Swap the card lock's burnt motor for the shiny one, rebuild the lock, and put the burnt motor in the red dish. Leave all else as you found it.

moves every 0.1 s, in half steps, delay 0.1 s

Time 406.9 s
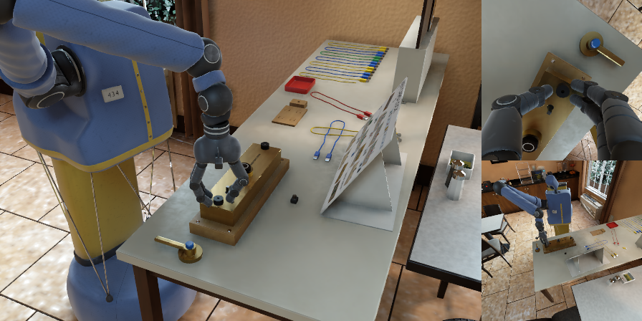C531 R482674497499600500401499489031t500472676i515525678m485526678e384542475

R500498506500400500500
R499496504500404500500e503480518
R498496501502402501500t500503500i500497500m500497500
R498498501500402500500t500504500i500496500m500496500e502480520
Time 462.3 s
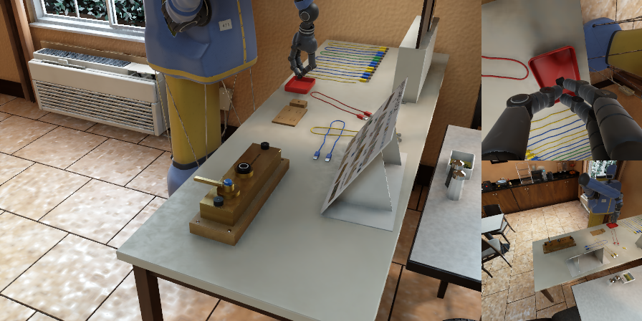C531 R562682729498597524431481570000t500490676i515512679m485507677e478552655

R499498504
hold
hold
hold
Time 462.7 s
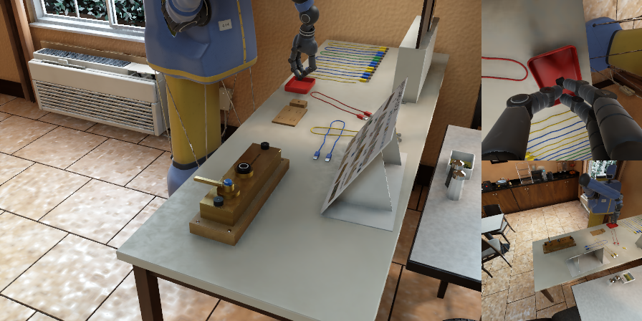C531 R562684729498597524431481570000t500490676i515512679m485507677e479553655

hold
R501498504
hold
hold
hold
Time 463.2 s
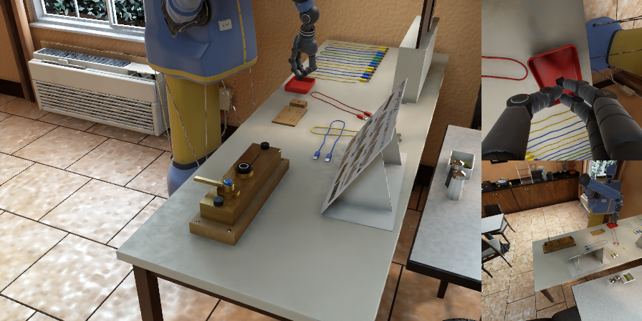C531 R562684730498597524431481570000t500490676i515512679m485507677e479553655

R499514502
R499530502498500501500
R501532502
R501522502
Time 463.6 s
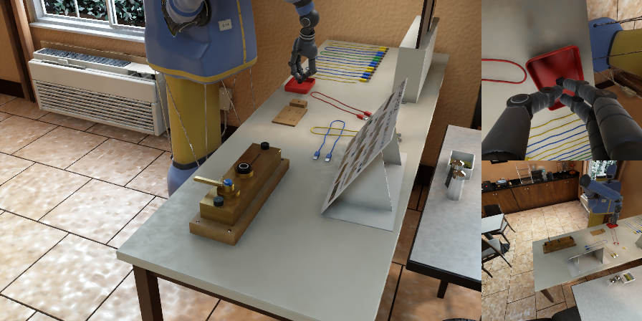C531 R562688730497597523431481570000t500490676i515512679m485507677e481555655

R499514502
R498510501
hold
hold
